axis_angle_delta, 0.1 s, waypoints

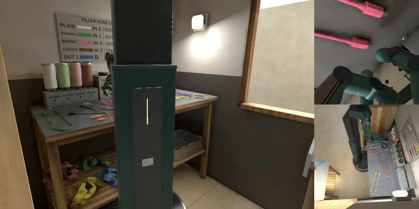R 420 89 60, 37 20 -91, 80 43 42, 33, tips 0 29 107, 20 12 152, -20 11 152. Base. Camera -789 169 298, 92 -31 -25, -32 -95 1

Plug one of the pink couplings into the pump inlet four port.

position: -0.7 -0.3 -1.0; rotation: 0.32 0.33 -0.89 0.2; gripper: 3.4; thumb: 0.0 0.0 0.0; index: 0.0 0.0 0.0; middle: 0.0 0.0 0.0
base: 0.0 0.0 0.0
